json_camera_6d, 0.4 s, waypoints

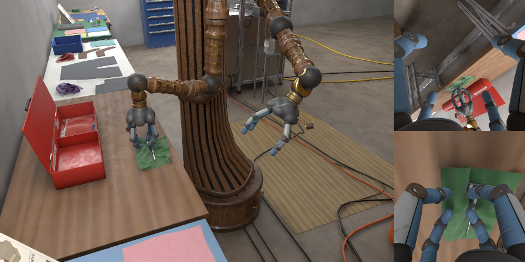R -244 48 1330, 0 87 50, 91 21 -36, 48, tips 0 -34 179, 34 0 179, 0 34 179, -34 0 179. L 252 30 1131, -54 79 29, 29 50 -82, 160, tips 0 89 179, 90 0 179, 0 -90 179, -90 0 179. Base. Camera 1599, -3 -86 -51
{"right": {"position": [-0.244, 0.048, 1.330], "rotation": [0.423, -0.449, 0.787, 0.906, 0.214, -0.365], "gripper": 0.048, "thumb": [0.000, -0.034, 0.179], "index": [0.034, 0.000, 0.179], "middle": [0.000, 0.034, 0.179], "ring": [-0.034, 0.000, 0.179]}, "left": {"position": [0.252, 0.030, 1.131], "rotation": [0.790, 0.360, 0.496, 0.286, 0.499, -0.818], "gripper": 0.160, "thumb": [0.000, 0.089, 0.179], "index": [0.090, 0.000, 0.179], "middle": [0.000, -0.090, 0.179], "ring": [-0.090, 0.000, 0.179]}, "base": [0.000, 0.000, 0.000]}

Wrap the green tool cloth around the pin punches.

{"right": {"position": [-0.243, 0.055, 1.335], "rotation": [0.423, -0.461, 0.780, 0.906, 0.195, -0.376], "gripper": 0.048, "thumb": [0.000, -0.034, 0.179], "index": [0.034, 0.000, 0.179], "middle": [0.000, 0.034, 0.179], "ring": [-0.034, 0.000, 0.178]}, "left": {"position": [0.252, 0.030, 1.131], "rotation": [0.790, 0.361, 0.495, 0.285, 0.498, -0.819], "gripper": 0.159, "thumb": [0.000, 0.090, 0.179], "index": [0.090, 0.000, 0.178], "middle": [0.000, -0.089, 0.178], "ring": [-0.090, 0.000, 0.178]}, "base": [0.000, 0.000, 0.000]}
